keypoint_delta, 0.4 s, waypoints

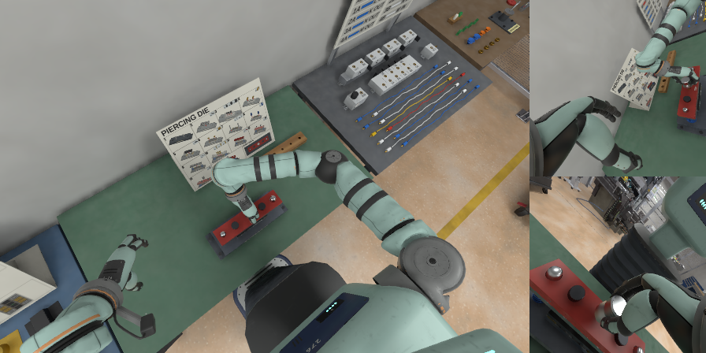R 14 823 184, 1 100 0, 58 -1 -81, 26, tips 13 19 105, 20 58 105, 5 57 105. L -211 554 13, 0 100 0, 12 0 -99, 66, tips 12 0 104, 20 -79 105, 5 -79 105. Base. Camera 1844, 8 93 36, 100 -8 0

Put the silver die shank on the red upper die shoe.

R499506498506500487490500513t502511498i498494498m500496499 L501500501499500504501500495t500500500i500500500m500499500 B500501500
